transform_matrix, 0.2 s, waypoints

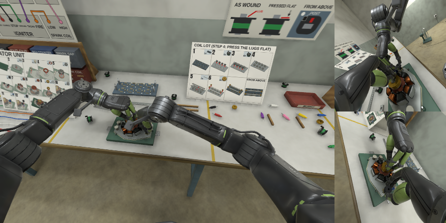R 504 44 864, 0 1 -100, 88 48 1, 18, tips 13 28 124, 24 59 125, 7 61 125, -10 43 56, -21 42 51. L 541 105 882, -10 -42 -90, 20 88 -43, 0, tips 15 -48 123, 25 -50 126, 6 -48 124, -10 -42 58, -21 -41 53. Base. Head -6 46. Camera 104 -7 1374, 69 -7 -72, -10 -100 0
right matrix: -0.479 0.878 0.005 0.504 0.878 0.479 0.011 0.044 0.007 0.009 -1.000 0.864; gripper: 0.018; thumb: 0.013 0.028 0.124; index: 0.024 0.059 0.125; middle: 0.007 0.061 0.125; ring: -0.010 0.043 0.056; little: -0.021 0.042 0.051
left matrix: -0.976 0.195 -0.095 0.541 0.217 0.883 -0.416 0.105 0.003 -0.427 -0.904 0.882; gripper: 0.000; thumb: 0.015 -0.048 0.123; index: 0.025 -0.050 0.126; middle: 0.006 -0.048 0.124; ring: -0.010 -0.042 0.058; little: -0.021 -0.041 0.053
base: 0.000 0.000 0.000
head: -0.099 0.799

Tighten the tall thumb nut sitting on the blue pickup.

right matrix: -0.496 0.868 0.004 0.504 0.868 0.496 0.010 0.044 0.007 0.008 -1.000 0.865; gripper: 0.004; thumb: 0.014 0.028 0.124; index: 0.024 0.060 0.125; middle: 0.006 0.061 0.125
left matrix: -0.976 0.193 -0.097 0.541 0.216 0.884 -0.414 0.105 0.006 -0.426 -0.905 0.879; thumb: 0.015 -0.049 0.122; index: 0.022 -0.046 0.124; middle: 0.006 -0.047 0.123; ring: -0.011 -0.042 0.059; little: -0.022 -0.041 0.054
head: -0.099 0.801
